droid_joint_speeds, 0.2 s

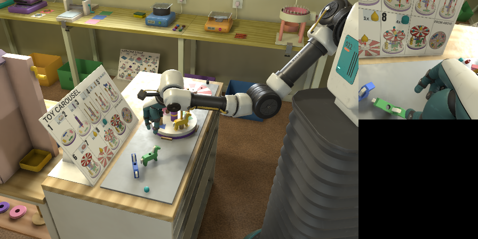R joints 36 -7 67 -27 -84 66, 601 -222 950, 5 22 -98, 48 -86 -17, 17, tips 15 24 124, 16 69 126, 6 43 74, -10 41 66, -22 39 60. Torso joints 449. Base. Camera 611 713 1652, -10 -81 -58, -99 12 0

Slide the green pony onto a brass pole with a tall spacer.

[-0.10, -0.09, -0.29, -0.10, 0.30, 0.16, 0.82, 0.000, 0.000, 0.000, 0.000, 0.000, 0.000, 0.000, 0.000, 0.000, 0.000, 0.000, 0.000, 0.000, 0.000, 0.000, 0.000, 0.000, 0.000, 0.00]
